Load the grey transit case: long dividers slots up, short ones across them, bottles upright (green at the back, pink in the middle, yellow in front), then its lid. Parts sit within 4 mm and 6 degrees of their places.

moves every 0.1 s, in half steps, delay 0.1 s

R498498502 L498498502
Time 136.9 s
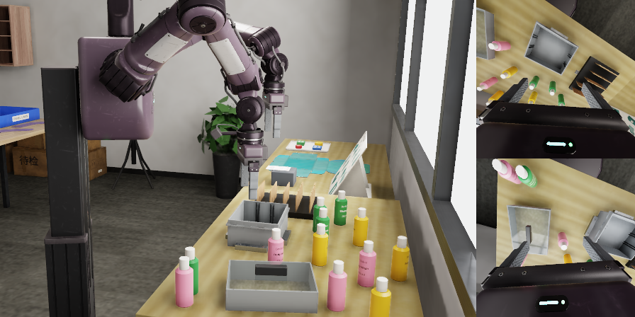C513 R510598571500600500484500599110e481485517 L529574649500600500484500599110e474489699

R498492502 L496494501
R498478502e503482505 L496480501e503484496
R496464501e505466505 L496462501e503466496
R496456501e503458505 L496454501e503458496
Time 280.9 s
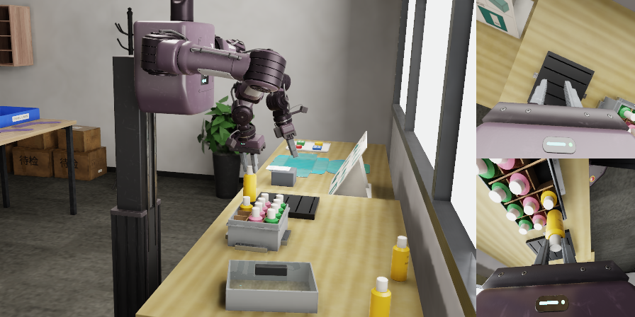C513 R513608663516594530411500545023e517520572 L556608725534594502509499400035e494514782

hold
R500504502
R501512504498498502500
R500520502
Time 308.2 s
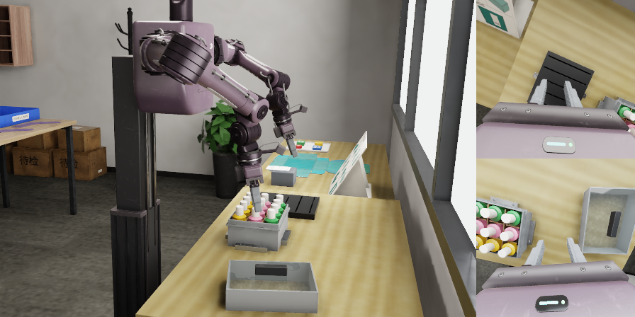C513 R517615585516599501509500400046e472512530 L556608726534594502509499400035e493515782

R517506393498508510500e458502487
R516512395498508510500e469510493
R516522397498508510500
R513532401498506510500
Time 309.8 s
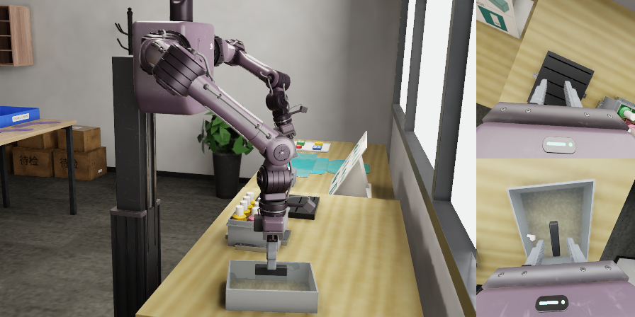C513 R524637543500600500498500400046e469518529 L556608725534594502509499400035e493515782

R498524502500500498460
R498516502500500500460
R498506500
R498502500500500500469
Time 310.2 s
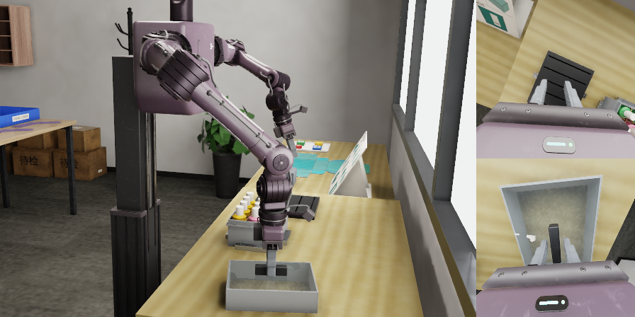C513 R524642543500600500497500400024e471521530 L556608725534594502509499400035e493515782

hold
hold
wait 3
R498482500500496500500
R498460502500490500500
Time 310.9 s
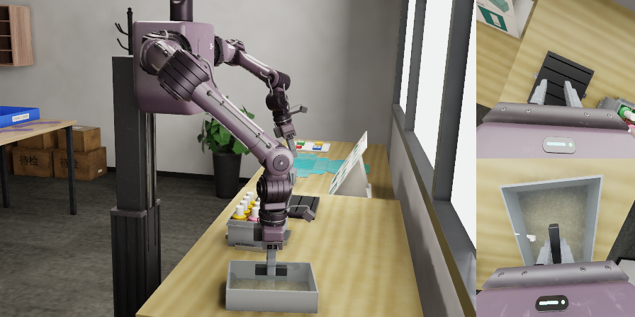C513 R524641543500600500499500400017e470520529 L556608725534594502509499400035e493515782

R501430508500482498500
R497408516500474500500
R497400530500470500500
R497404542500470500500
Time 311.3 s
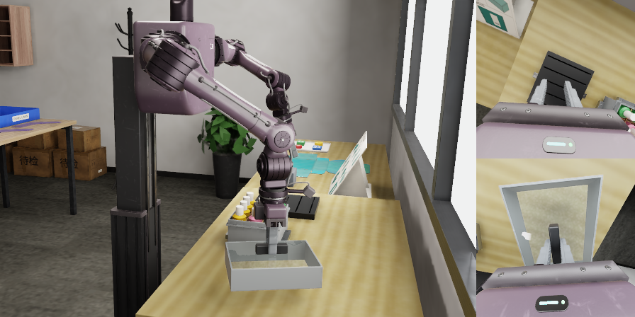C513 R524626546500600500514500401017e465515528 L556608725534594502509499400035e493515782

R496416558498470500500
R497428573500470500500
R497444587500468500500
R495458597500468500500e545478512
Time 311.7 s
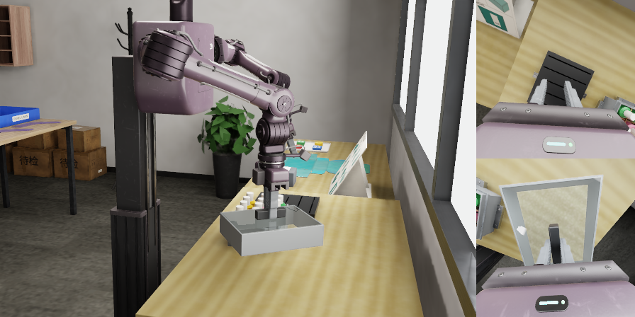C513 R523608560501600500537500407017e463510527 L556608725534594502509499400035e493515782

R493474600500470500500
R494486603500470500500
R494494603502470500500
R494496603502470500500
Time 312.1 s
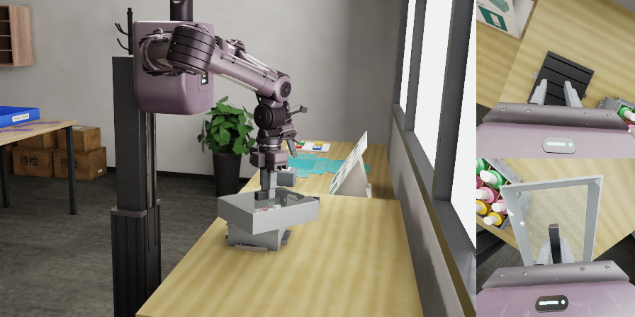C513 R523604582501600500558499419017e475507531 L556608725534594502509499400035e494515782

R494496603500468500500
R494498603500468500500e587498560
R492498602500470500500e584496567
R494496603500470500500e579498573
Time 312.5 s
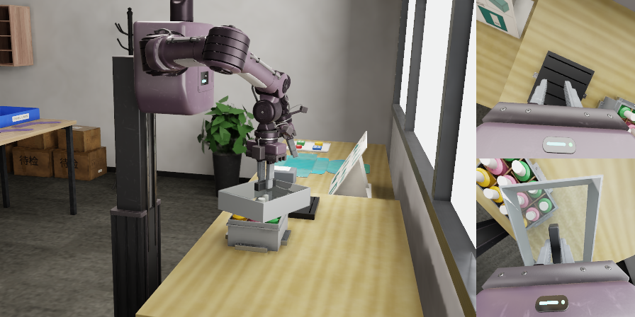C513 R522604605500600499576500435017e493507541 L556608725534594502509499400035e493515782

R494496603502470500500
R493498600502470500500
R492504594500470498500
R493512584500472498500
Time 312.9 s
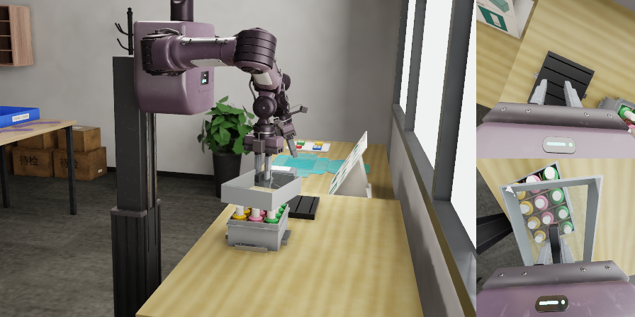C513 R521604629500600500589500455017e510508559 L556608726534594502509499400035e493515782

R495536562502474500500
R495558538502476500500
R497556516500482500500
R498538502500488498500
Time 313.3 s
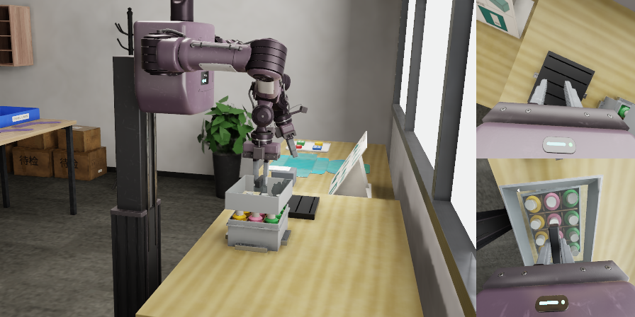C513 R521615641500600500597500475017e518515575 L556608726534594502509499400035e494515782

R498516498
R496502497
hold
hold
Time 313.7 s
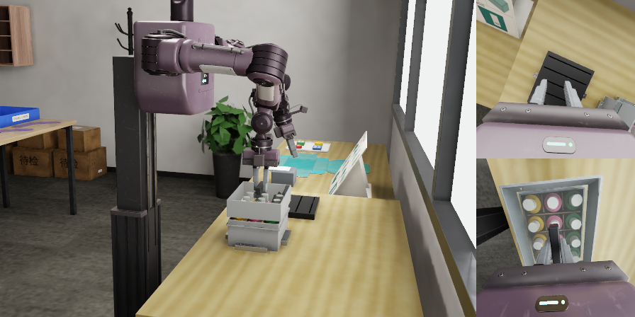C513 R521618641501600500597499477017e518516575 L556608725534594502509499400035e494515782

R498504498500500502500
R499512496
R498514498
R496512497
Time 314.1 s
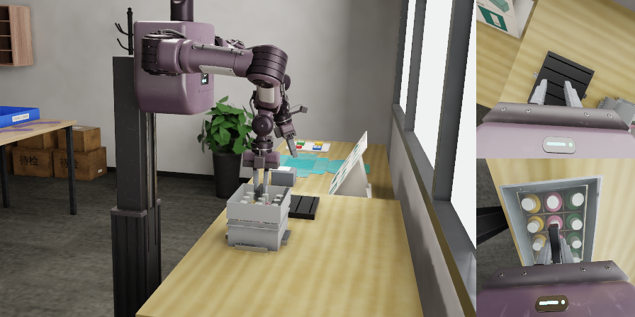C513 R521620641500600500597500477017e518517575 L556608726534594502509499400035e494515782

R496512499
R496514499
R496512499
R498510498
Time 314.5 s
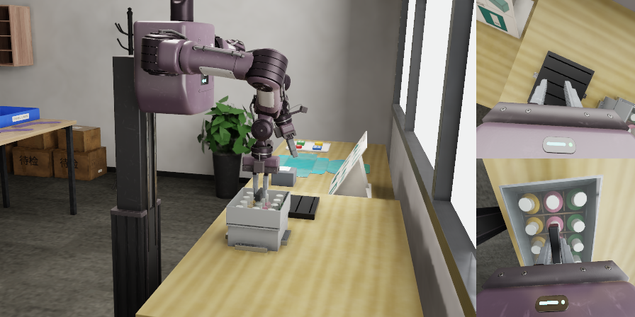C513 R521624641500600500597500477017e518520576 L556608726534594502509499400035e494515782

hold
R498506498
hold
hold
R498504498500500500529
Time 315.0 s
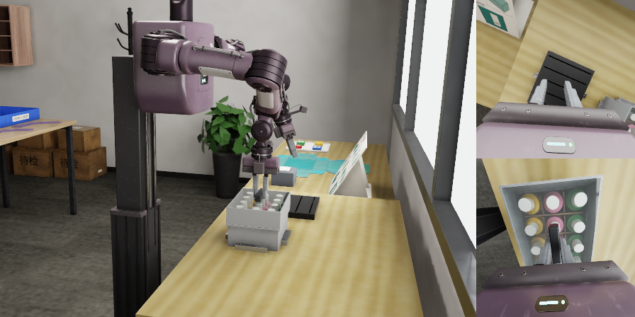C513 R521624641500600500597500477017e518520576 L556608726534594502509499400035e494515782

R498502498
R498500498
hold
hold
hold
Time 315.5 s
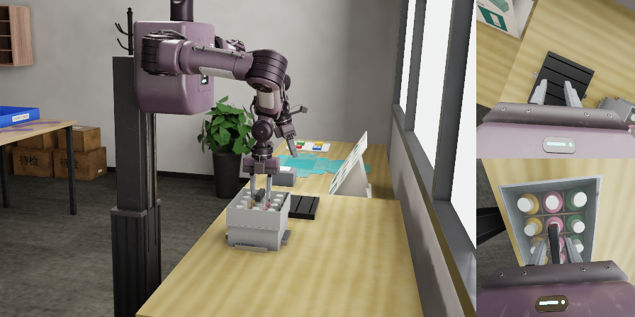C513 R521624641500600500597500477045e518520576 L556608726534594502509499400035e494515782

hold
hold
hold
R498480498
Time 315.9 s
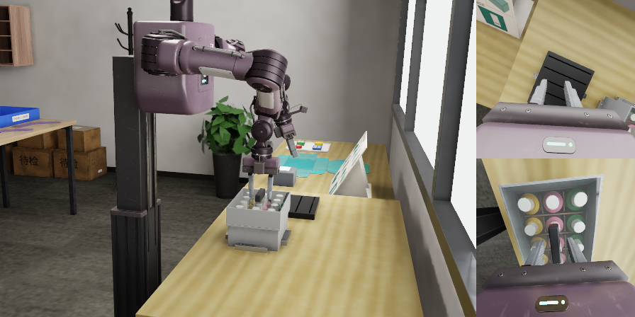C513 R521624641500600500597500477046e518520576 L556608726534594502509499400035e494515782

R497456495
R496430489
R496412477e489440472
R495422448
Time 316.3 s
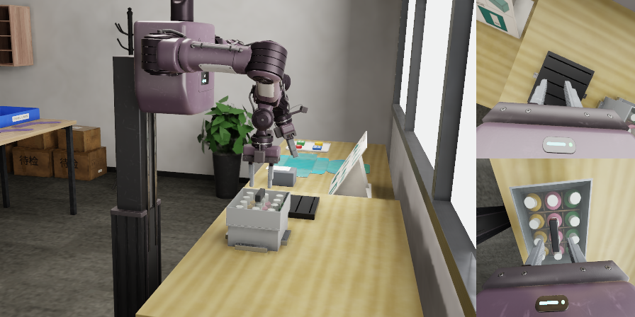C513 R521609639500600500597500477046e517511571 L556608726534594502509499400035e494514782

R492442419
R491468403
R491490403
R493498426
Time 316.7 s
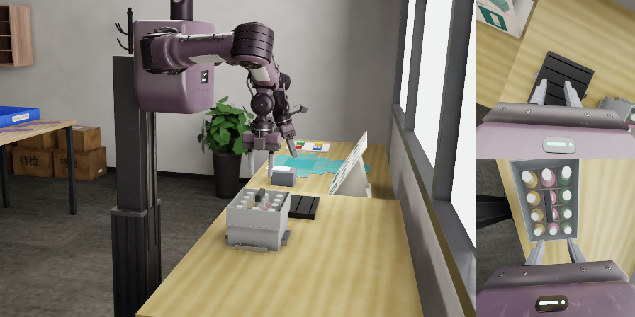C513 R519601622500600500597500477046e508505557 L556608725534594502509499400035e494514782

R494500452
R498500479
hold
hold
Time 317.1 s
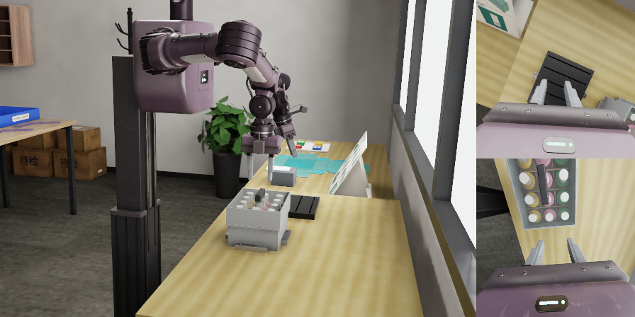C513 R519601613500600500597500477046e501504548 L556608725534594502509499400035e494514782

hold
hold
hold
R497500495
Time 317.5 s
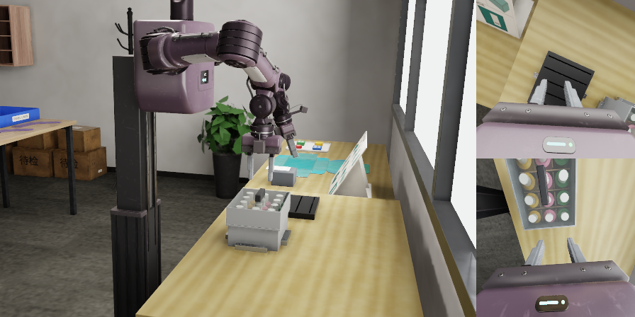C513 R519601613500600500597500477046e501504548 L556608726534594502509499400035e494514782

R497500495
hold
hold
hold
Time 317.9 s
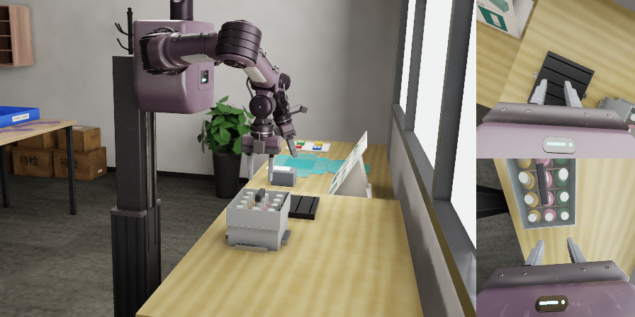C513 R519602613500600500597500477046e500504548 L556608726534594502509499400035e494514782

hold
hold
hold
hold
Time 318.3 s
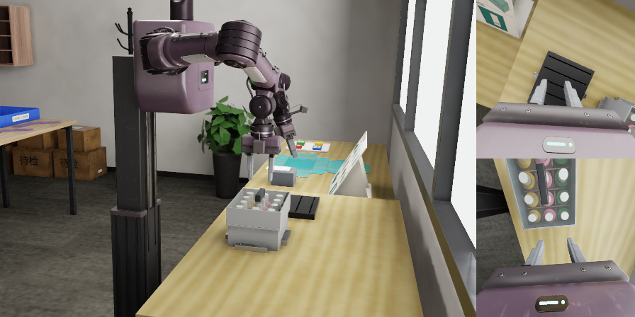C513 R519602613500600500597500477046e500504548 L556608726534594502509499400035e494514782

hold
hold
hold
hold
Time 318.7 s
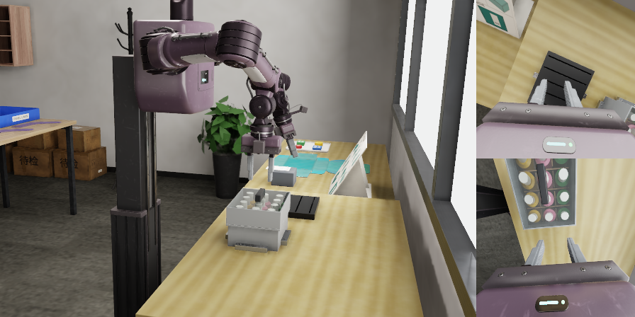C513 R519602613500600500597500477046e500504548 L556608726534594502509499400035e494514782

done
